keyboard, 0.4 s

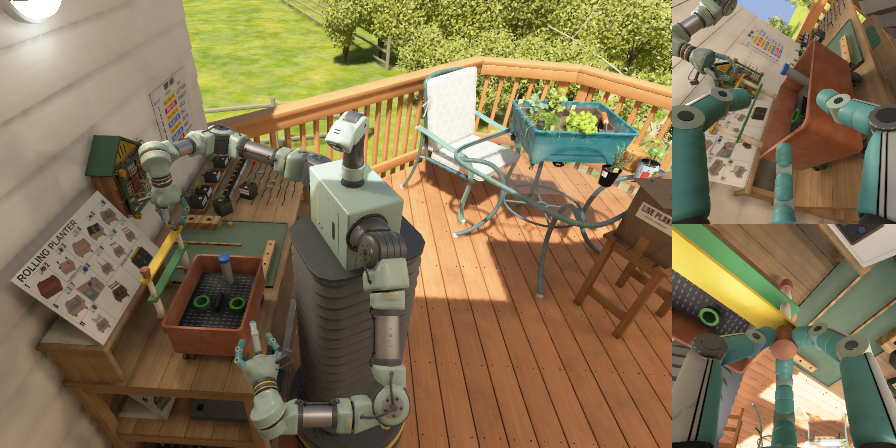R -523 800 1033, 0 100 -3, -12 2 99, 20, tips 0 -17 145, 14 9 145, -17 10 145. L -216 922 684, -31 0 95, 82 51 27, 67, tips 0 42 146, 36 -21 147, -36 -21 146. Base. Camera 1999, 0 61 79, 100 -1 0

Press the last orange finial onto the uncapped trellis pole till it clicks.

R> a2 r18 s1 x1 L> a1
